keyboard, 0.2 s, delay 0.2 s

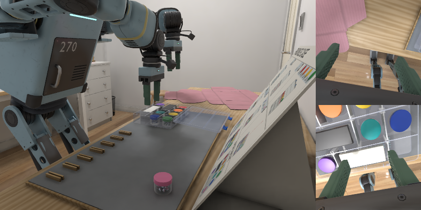R -21 188 773, 0 100 0, -44 0 -90, 62. L 74 95 1019, 5 100 -2, -44 0 -90, 90. Base. Camera 265, 0 26 97, 100 0 0

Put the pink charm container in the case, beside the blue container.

R> d2 s44 e1 x8
